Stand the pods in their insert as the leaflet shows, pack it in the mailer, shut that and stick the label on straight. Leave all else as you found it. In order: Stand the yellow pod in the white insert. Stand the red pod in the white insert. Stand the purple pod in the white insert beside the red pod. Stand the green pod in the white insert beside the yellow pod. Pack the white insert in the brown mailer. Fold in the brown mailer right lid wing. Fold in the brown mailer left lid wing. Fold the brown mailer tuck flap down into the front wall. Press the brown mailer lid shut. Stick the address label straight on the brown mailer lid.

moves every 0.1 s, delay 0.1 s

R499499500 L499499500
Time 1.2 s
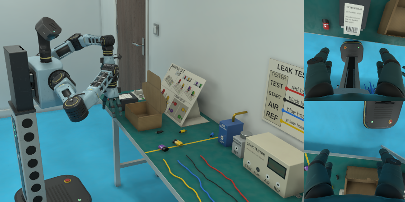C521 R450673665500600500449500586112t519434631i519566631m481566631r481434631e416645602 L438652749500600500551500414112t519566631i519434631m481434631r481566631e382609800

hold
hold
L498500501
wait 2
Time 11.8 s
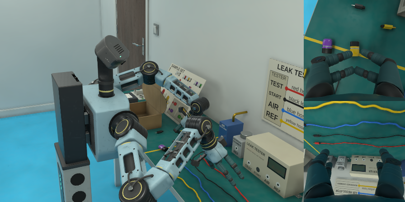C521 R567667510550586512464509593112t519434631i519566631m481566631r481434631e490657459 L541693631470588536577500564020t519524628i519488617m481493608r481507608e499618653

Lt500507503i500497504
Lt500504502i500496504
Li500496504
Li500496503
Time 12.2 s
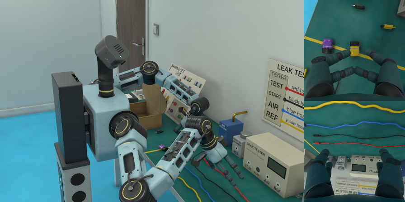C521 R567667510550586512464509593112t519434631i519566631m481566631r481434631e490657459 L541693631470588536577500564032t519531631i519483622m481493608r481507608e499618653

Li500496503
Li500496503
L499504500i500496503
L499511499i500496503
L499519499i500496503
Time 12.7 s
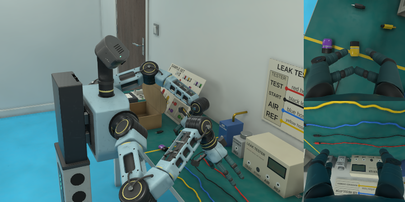C521 R567667510550586512464509593112t519434631i519566631m481566631r481434631e490657459 L541694631470588536577500564038t519531631i519478626m481493608r481507608e499619653

L499524499i500495503
L499525500i500495503
L499523500i500495502
L499520500i500496502
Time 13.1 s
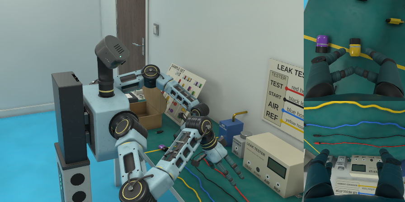C521 R567667510550586512464509593112t519434631i519566631m481566631r481434631e490657459 L541702630469588536577500564043t519531631i519472630m481493608r481507608e501623652

L499515500
L499510500i500498501
hold
L498502500
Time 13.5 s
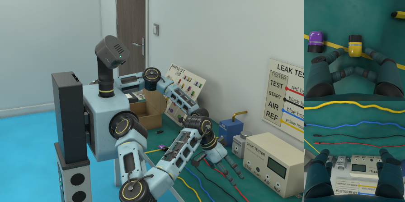C521 R567667510550586512464509593112t519434631i519566631m481566631r481434631e490657459 L541707630470588536577500564046t519531631i519469631m481493608r481507608e501626652

hold
hold
hold
Lt500491500i500507500
Lt500490500i500508501
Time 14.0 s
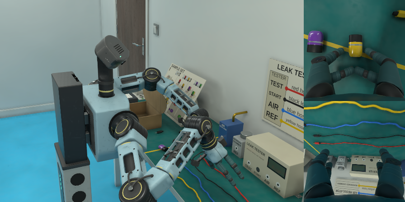C521 R567667510550586512464509593112t519434631i519566631m481566631r481434631e490657459 L541707630470588536577500564046t519531631i519469631m481493608r481507608e501626652

Li500508501
Li500508501
Li500509500
Lt500498500i500510500
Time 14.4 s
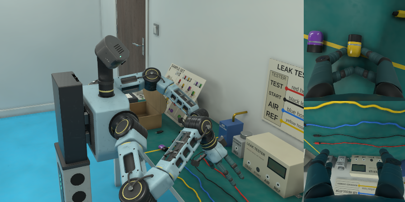C521 R567667510550586512464509593112t519434631i519566631m481566631r481434631e490657459 L541707630470588536577500564029t519522631i519477633m481493608r481507608e501626652

Lt500497499i500511499
L499500501t500495498
Lt500493498
Lt500491498
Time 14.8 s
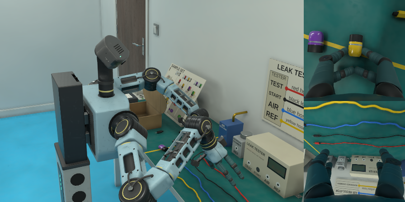C521 R567667510550586512464509593112t519434631i519566631m481566631r481434631e490657459 L541707630470588536577500564027t519523631i519479634m481493608r481507608e501626652

Lt500490498
hold
hold
L497491500
L493481499499500499500
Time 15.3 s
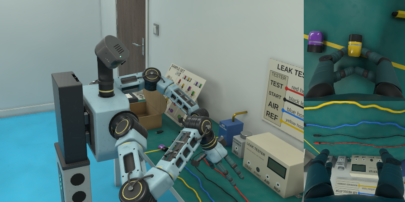C521 R567667510550586512464509593112t519434631i519566631m481566631r481434631e490657459 L541706630469588536577500564027t519521631i519478634m481493608r481507608e501626652

L487468498497500498500
L479459497494500497500
L471452499491499496500
L465449501489498495500
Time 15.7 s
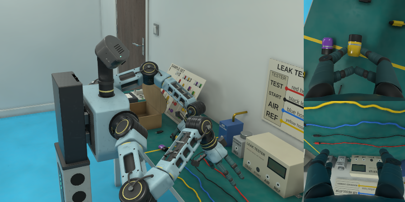C521 R567667510550586512464509593112t519434631i519566631m481566631r481434631e490657459 L535694629473591531577501564027t519520631i519477634m481493608r481507608e496616659

L461449506488496494500
L461451510487495494500
L465458513488494494500
L470466515490493495500
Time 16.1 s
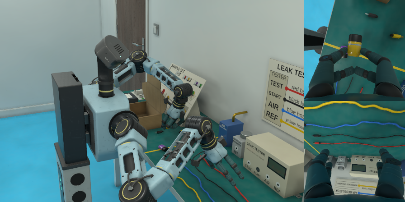C521 R567667510550586512464509593112t519434631i519566631m481566631r481434631e490657459 L523678632479596516574504567027t519520631i519477634m481493608r481507608e482606675

L478475513493494496500
L484483511495495498500
L491490507497497499500
hold
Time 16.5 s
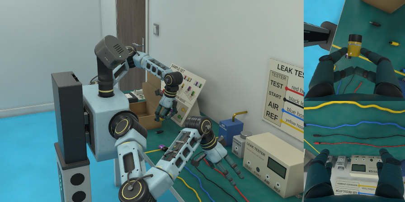C521 R567667510550586512464509593112t519434631i519566631m481566631r481434631e490657459 L517672635483598508570506571027t519520631i519477634m481493608r481507608e472605682

hold
hold
hold
B498506500
B496517500
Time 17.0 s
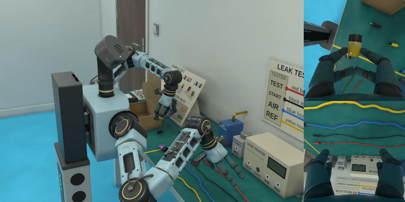C521 R567667510550586512464509593112t519434631i519566631m481566631r481434631e489657460 L517671636482598508569507572027t519520631i519477634m481493608r481507608e471605683

B493530500
B490541501
B487551501
B485559501
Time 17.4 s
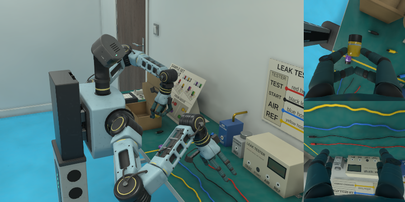C521 R559667521550586512463509593112t519434631i519566631m481566631r481434631e480657473 L509671647482598508569507572027t519520631i519477634m481493608r481507608e461605696

B484563500
B483565500
B484565501
B485562501
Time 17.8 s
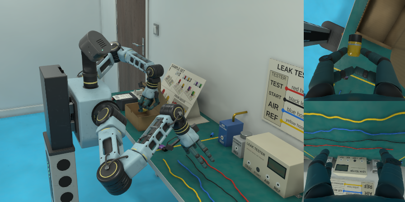C521 R543667543550586512463509593112t519434631i519566631m481566631r481434631e464657495 L493671668482598508569507572027t519520631i519477634m481493608r481507608e445605718

B486556501
B487549500
B490539501
B493527500
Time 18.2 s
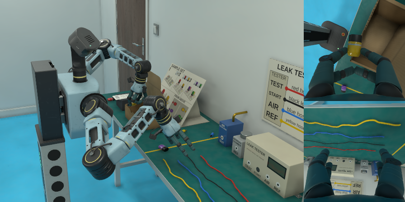C521 R529667562550586512463509593112t519434631i519566631m481566631r481434631e451657512 L478671687483598508569507572027t519520631i519477634m481493608r481507608e432605735

B497514500
hold
hold
hold
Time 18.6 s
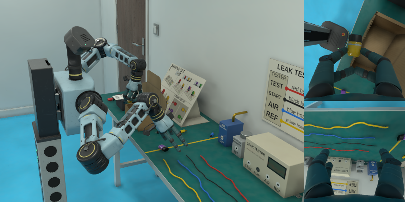C521 R526667566550586512463509593112t519434631i519566631m481566631r481434631e449657515 L475671691482598508569507572027t519520631i519477634m481493608r481507608e430605738

hold
hold
hold
hold
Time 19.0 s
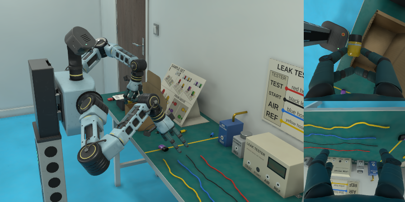C521 R526667566550586512463509593112t519434631i519566631m481566631r481434631e449657515 L475671691482598508569507572027t519520631i519477634m481493608r481507608e430605738

hold
hold
hold
L496497508500500498500
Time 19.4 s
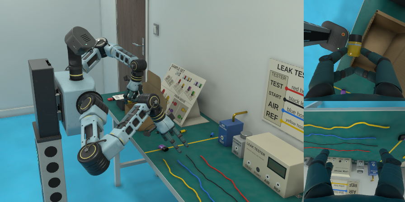C521 R526667566550586512463509593112t519434631i519566631m481566631r481434631e449657515 L476671691482598508569507572027t519520631i519477634m481493608r481507608e430605738

L494494517499499496500
L491490532498497493500
L489488545498496490500
L489487557497494488500
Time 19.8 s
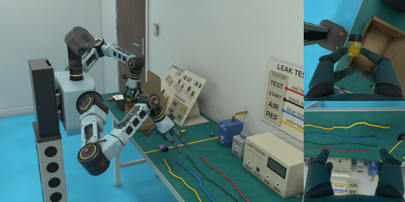C521 R526667566550586512463509593112t519434631i519566631m481566631r481434631e449657515 L474669699489599506568503574027t519520631i519477634m481493608r481507608e420606744

L490488564497492486500
L492490571497489485500
L495492575497487484500
L498494579497485483500
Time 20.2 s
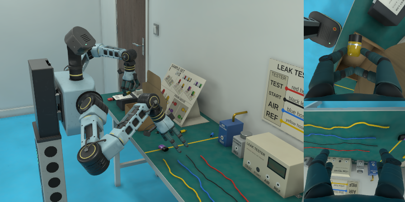C521 R526667566550586512463509593112t519434631i519566631m481566631r481434631e449657515 L472665722506600501559496581027t519520631i519477635m481493608r481507608e399616753

L500496580496483481500
L503499581496481480500
L505502580496480479500
L508505580496478479500
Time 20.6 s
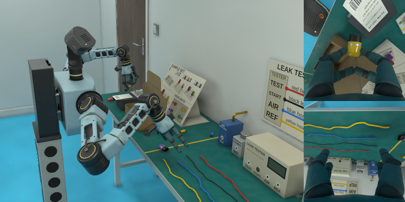C521 R526667566550586512463509593112t519434631i519566631m481566631r481434631e449657515 L474665748528596498540491591027t519520631i519477635m481493608r481507608e384627756

L511508579496477478500
L514511578496476476500
L516514577495476475500
L518517576495475473500
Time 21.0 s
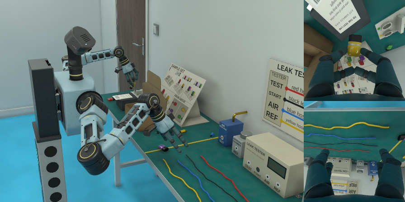C521 R526667566550586512463509593112t519434631i519566631m481566631r481434631e449657515 L479668774551586502512491599027t519520631i519477635m481493608r481507608e378634755

L521520573495475472500
L523524568495476471500
L524527561496477472500
L523528552496480474500
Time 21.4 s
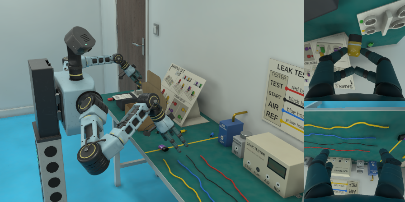C521 R526667566550586512463509593112t519434631i519566631m481566631r481434631e449657515 L488675797573567512484499599027t519520631i519477635m481493608r481507608e379635756

L520528542498483477500
L516525530499487482500
L512522520500490488500
L508518512500494493500
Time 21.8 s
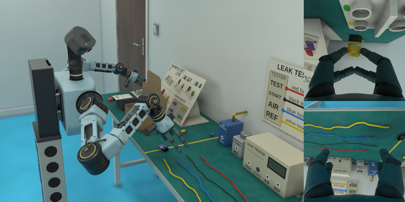C521 R526667566550586512463509593112t519434631i519566631m481566631r481434631e449657515 L494684809584550523469508595027t519520631i519477635m481493608r481507608e386637757

L506514507
L504509503
hold
hold
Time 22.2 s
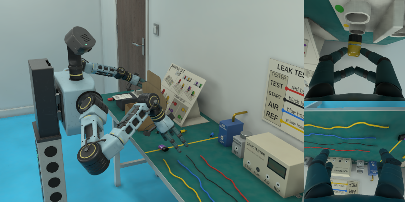C521 R526667566550586512463509593112t519434631i519566631m481566631r481434631e449657515 L496687811584548525467509594027t519520631i519477635m481493608r481507608e388639757

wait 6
L500498499
hold
hold
hold
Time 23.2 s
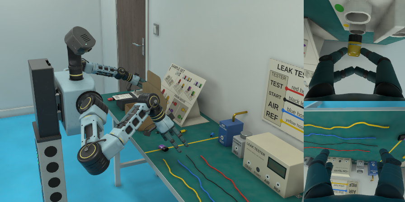C521 R526667566550586512463509593112t519434631i519566631m481566631r481434631e449657515 L496687811584548525467508594027t519520631i519477635m481493608r481507608e389639757

hold
L499501500500499499500
L499502502499499499500
L499504502
L499505501
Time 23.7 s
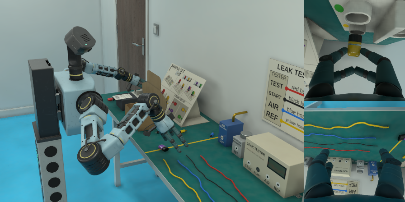C521 R526667566550586512463509593112t519434631i519566631m481566631r481434631e449657515 L496688812584547526466510594027t519520631i519477635m481493608r481507608e389639757

L499506500
L499506500
L499506500
L499506499
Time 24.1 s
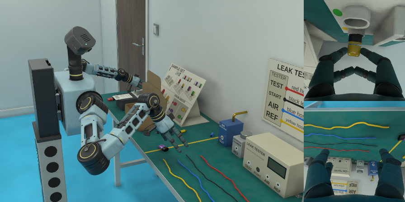C521 R526667566550586512463509593112t519434631i519566631m481566631r481434631e449657515 L496690812584547526466510594026t519520631i519477635m481493608r481507608e390640757

L499506499
L500498500
L500495500
hold
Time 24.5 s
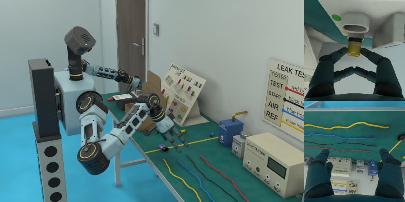C521 R526667566550586512463509593112t519434631i519566631m481566631r481434631e449657515 L497691812584547526466510594027t519520631i519477635m481493608r481507608e390640757

hold
hold
hold
L499496499
L499494499
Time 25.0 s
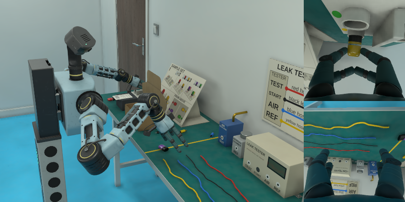C521 R526667566550586512463509593112t519434631i519566631m481566631r481434631e449657515 L496690812584547526466510594027t519520631i519477635m481493608r481507608e390640757

L499494499
L499496499
hold
hold
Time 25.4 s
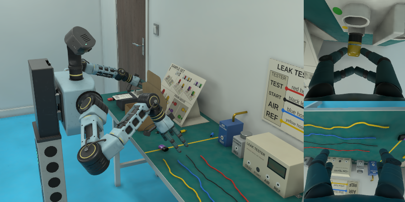C521 R526667566550586512463509593112t519434631i519566631m481566631r481434631e449657515 L496689812584547526466510594027t519520631i519477635m481493608r481507608e389640757

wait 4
L499502500
L499503500
L499505500
L499505499
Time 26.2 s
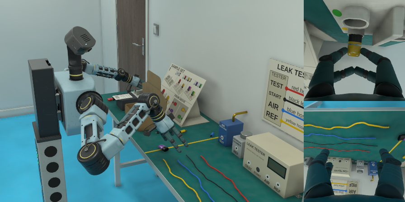C521 R526667566550586512463509593112t519434631i519566631m481566631r481434631e449657515 L496690812584547525466510594027t519520631i519477635m481493608r481507608e390640757

L499505499
L499505499
L499505500
L499505500
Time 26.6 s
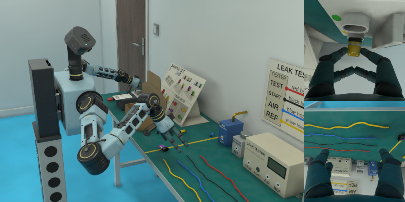C521 R526667566550586512463509593112t519434631i519566631m481566631r481434631e449657515 L496692812584547525466510594027t519520631i519477635m481493608r481507608e390641757

L499505500
L499504499
hold
hold
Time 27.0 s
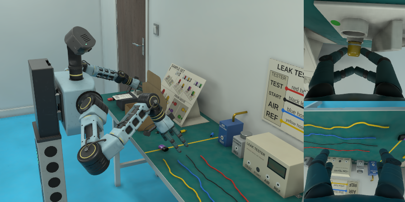C521 R526667566550586512463509593112t519434631i519566631m481566631r481434631e449657515 L496694812584547526466510594027t519520631i519477635m481493608r481507608e390642757

hold
hold
L500500500
L499499500
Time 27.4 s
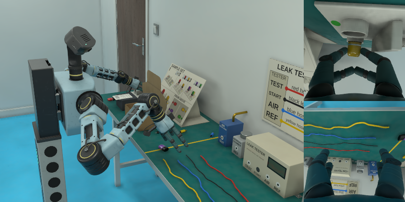C521 R526667566550586512463509593112t519434631i519566631m481566631r481434631e449657515 L496694812584547526466510594027t518520631i519477635m481493608r481507608e390642757

hold
L499499499
hold
hold
hold
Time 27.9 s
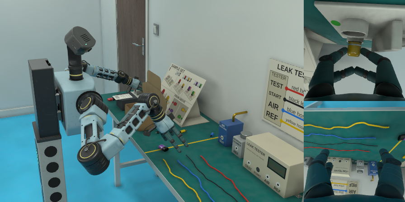C521 R526667566550586512463509593112t519434631i519566631m481566631r481434631e449657515 L496694812584547526466510594027t518520631i519477635m481493608r481507608e390642757

Lt500509500i500488500
Lt500516499i500487500
Lt500516499i500486500
Lt500505500i500491499
Lt500499501i500497499
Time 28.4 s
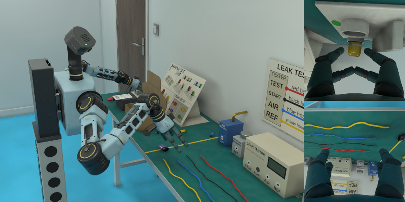C521 R526667566550586512463509593112t519434631i519566631m481566631r481434631e449657515 L496693811584547525466510594051t518533630i519465635m481493608r481507608e390642757

Lt500495501i500500499
Li500502499
hold
hold
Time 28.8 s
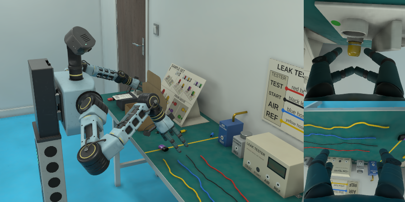C521 R526667566550586512463509593112t519434631i519566631m481566631r481434631e449657515 L496694812584547526466509594047t518528631i519465633m481493608r481507608e390642757

Lt500499501
Lt500498501
hold
Li500500499
Li500499499
L497496499i500499499
L494490499501501500500i500499499
L485483500506505503500
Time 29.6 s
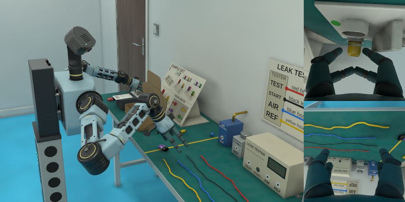C521 R526667566550586512463509593112t519434631i519566631m481566631r481434631e449657515 L496693812584547525466510594045t518526632i519465632m481493608r481507608e389641757

L475476502514512508500
L466475504522519513500
L461477506528524516500
L459482507531527517500
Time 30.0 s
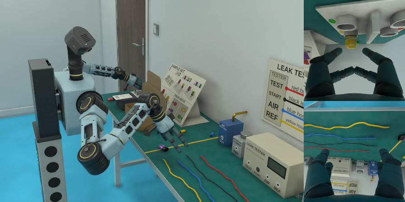C521 R526667566550586512463509593112t519434631i519566631m481566631r481434631e449657515 L488686813583551522480491598046t518526632i519464632m481493608r481507608e381639756

L459486507532529517500
L460489506531530517500
L460491505531530516500
L461493503531531516500
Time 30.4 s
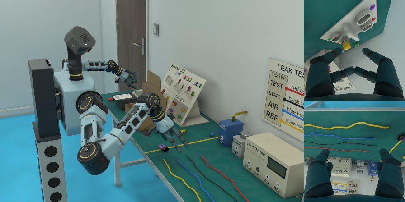C521 R526667566550586512463509593112t519434631i519566631m481566631r481434631e449657515 L474682815579560516516456588046t518526632i519464632m481493608r481507608e375638754

L461494501531531515500
L462496498530532515500
L462497497530532514500
L463499494530533514500
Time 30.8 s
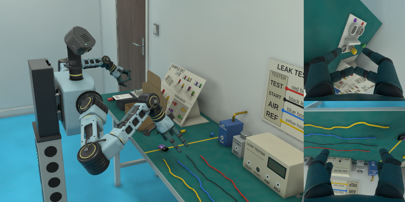C521 R526667566550586512463509593112t519434631i519566631m481566631r481434631e449657515 L461680816572568512552435556046t518526632i519464632m481493608r481507608e369638752

L464499492529533514500
L465500489529533514500e481505490
L466501487528533514500e479505488
L467502484528534514500e478507487
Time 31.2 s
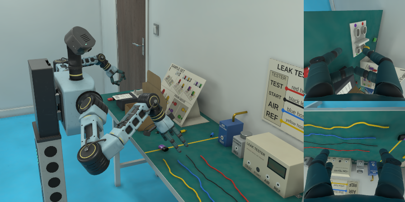C521 R526667566550586512463509593112t519434631i519566631m481566631r481434631e449657515 L449681813565575510575434508046t518526632i519464632m481493608r481507608e362639749

L468503481528534514500
L469505478527534514500
L470506474527534515500
L473508470526534516500
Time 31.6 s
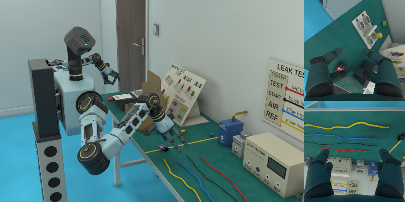C521 R526667566550586512463509593112t519434631i519566631m481566631r481434631e449657515 L438682807557581512577452459046t518526632i519464632m481493608r481507608e354641744

L475511466526534517500
L480514465524532516500e478502479
L484517466521529516500e480502480
L489519471516523513500
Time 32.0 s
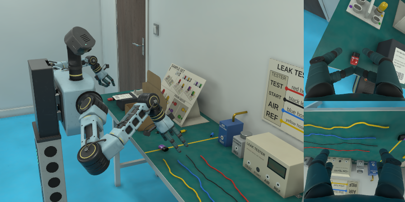C521 R526667566550586512463509593112t519434631i519566631m481566631r481434631e449657515 L430686797547586518561483422046t518526632i519464632m481493608r481507608e345641736

L493520478510516509500
L497517487505509505500
hold
hold
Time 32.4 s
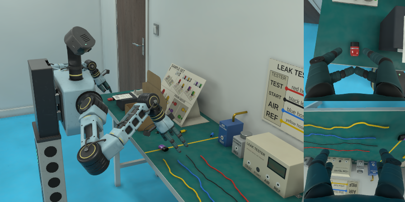C521 R526667566550586512463509593112t519434631i519566631m481566631r481434631e449657515 L428692790542588521546499411046t518526632i519464632m481493608r481507608e343641734

L500501499500500500500
hold
hold
hold
